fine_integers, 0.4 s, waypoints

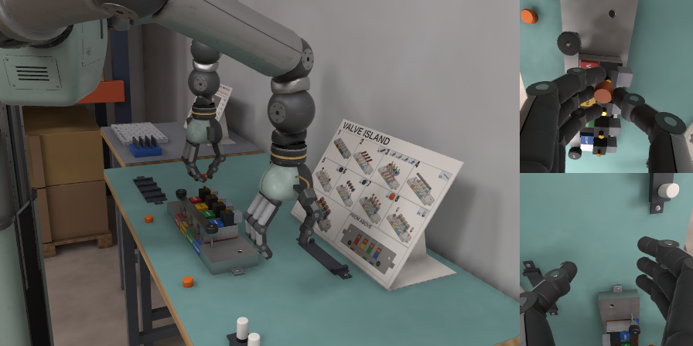R 522 -356 156, 0 0 -100, -95 -32 0, 64, tips 0 -41 145, 23 40 146, 0 40 147, -23 40 146. L 374 55 139, 0 1 -100, 93 37 0, 16, tips 0 14 144, 23 -10 145, 0 -19 148, -23 -10 145. Base. Camera 399 -1098 534, 10 94 -32, 100 -9 4
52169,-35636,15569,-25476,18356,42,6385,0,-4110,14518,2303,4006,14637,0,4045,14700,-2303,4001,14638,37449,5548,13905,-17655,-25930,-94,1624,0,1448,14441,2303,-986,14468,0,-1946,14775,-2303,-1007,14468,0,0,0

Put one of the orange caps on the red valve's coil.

52112,-35695,15600,-25465,18354,45,6432,0,-4147,14519,2303,3955,14666,0,4025,14704,-2303,3950,14666,37637,5622,13321,-17684,-25914,-81,129,0,712,14184,2303,-968,14424,0,-546,14275,-2303,-940,14461,11,0,1
